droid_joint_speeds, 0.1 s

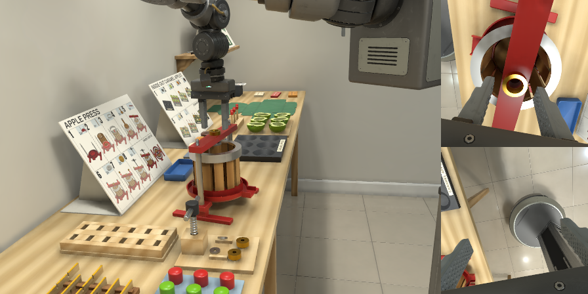R joints 136 35 -115 126 -71 32 -137, 420 -238 444, 0 0 -100, -70 -71 0, 110. L joints 106 49 -119 121 -70 0 101, 442 337 234, 0 0 -100, 85 53 0, 50. Torso joints 815. Base. Camera -499 947 511, 80 -53 -29, -56 -82 -5

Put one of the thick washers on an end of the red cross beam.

[-0.01, -0.02, 0.00, -0.02, 0.00, 0.00, 0.00, 0.00, 0.13, 0.02, 0.07, 0.02, -0.11, 0.16, 0.00, 0.55, -0.001, 0.000, 0.000, 0.00]
